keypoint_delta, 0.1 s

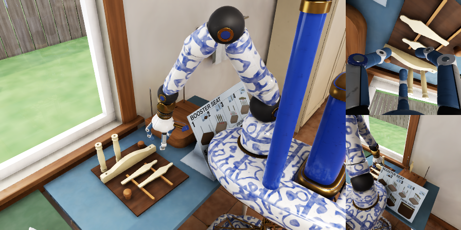R -71 707 873, -16 97 17, -75 -1 -66, 51, tips 0 -34 147, 29 17 147, -29 17 146. Base. Camera 867, -2 55 83, 100 3 0

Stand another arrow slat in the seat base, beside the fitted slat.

R502517510518502483547508468i500500500m500500500 B500500500
